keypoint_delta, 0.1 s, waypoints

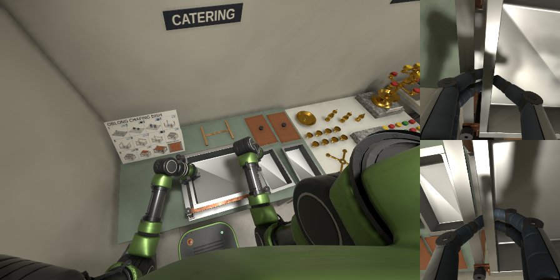R 212 830 363, -1 100 0, -96 -1 -26, 8, tips 0 -13 144, 12 12 145, -12 12 144. L -100 831 279, 2 100 2, 97 -3 26, 5, tips 0 11 144, 12 -11 145, -12 -11 145. Base. Camera 1026, 0 85 53, 100 0 0

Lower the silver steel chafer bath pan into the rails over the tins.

R499500500495499498510500502t500525486i500480491m500481492 L498500500495500499505500501t500487495i500512494m500513494 B500500500
